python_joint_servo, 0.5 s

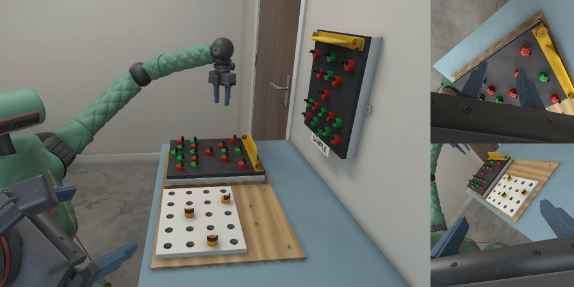R joints 64 101 -25 104 154 -77 -15, 493 -568 310, 43 81 -40, 73 -57 -37, 110. L joints 130 44 -103 88 -63 106 -95, 765 286 218, 0 0 -100, 66 -76 0, 45. Torso joints 270. Base. Camera 617 -887 561, 9 91 -41, 99 -10 1
right.servo_j([1.121, 1.762, -0.429, 1.812, 2.681, -1.346, -0.270])
right.gripper.move(0.110)
left.servo_j([2.260, 0.776, -1.798, 1.533, -1.095, 1.844, -1.659])
left.gripper.move(0.045)
torso.move(0.270)
base.move(0.000, 0.000, 0.000)

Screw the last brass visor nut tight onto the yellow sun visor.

finish()
